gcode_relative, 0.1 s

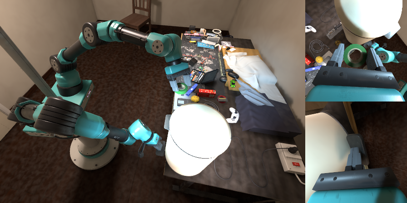R 726 -275 58, 61 -18 -77, -74 21 -64, 0. L 810 -118 413, 35 -54 -76, -84 -54 0, 61. Camera 711 -596 892, -5 62 -79, 100 7 0

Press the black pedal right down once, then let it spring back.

T1 G91 G1 X0.0 Y0.1 Z-3.6
T2 G91 G1 X0.0 Y0.1 Z0.0 A0.0 B0.0 C0.0 S51.1
